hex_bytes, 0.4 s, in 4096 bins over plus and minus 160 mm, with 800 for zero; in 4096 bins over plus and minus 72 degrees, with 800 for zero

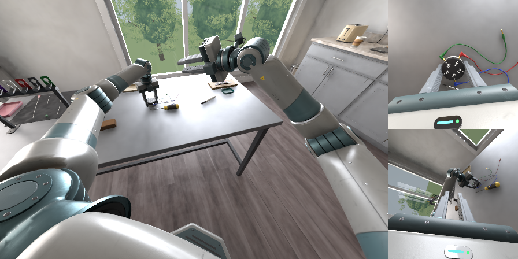R -42 194 530, -77 30 56, 43 90 11, 24. L -299 530 767, -8 99 11, 83 1 56, 60. Camera 1395, 0 72 69, 100 0 0

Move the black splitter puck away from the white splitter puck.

800800800800800800CF37FF8008037F88097FF6AC
